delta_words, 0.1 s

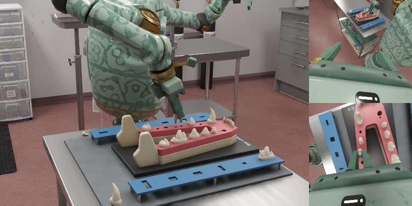R 72 423 1151, 34 93 17, 39 2 -92, 14. L 328 189 1781, -21 54 -81, -95 8 30, 110. Base. Camera 531, 0 32 95, 100 -1 0

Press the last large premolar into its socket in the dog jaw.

R right 2 down 1 away 3 ccw 2 tipright 1 close 14 L right 0 B500500500
